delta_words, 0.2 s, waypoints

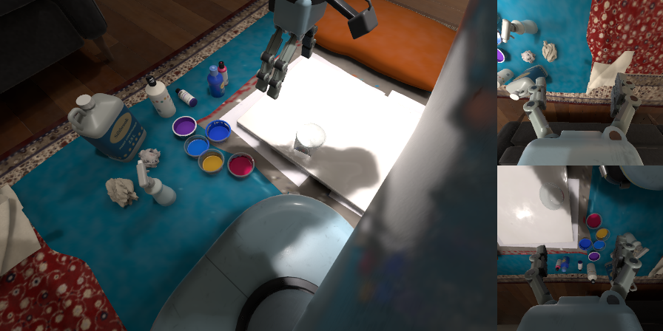R 75 294 330, 0 100 0, -64 0 -77, 104. L -501 294 46, 0 100 0, -64 0 -77, 104. Head -50 65. Camera 719, 0 91 42, 100 0 0

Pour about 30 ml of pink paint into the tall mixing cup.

R near 1
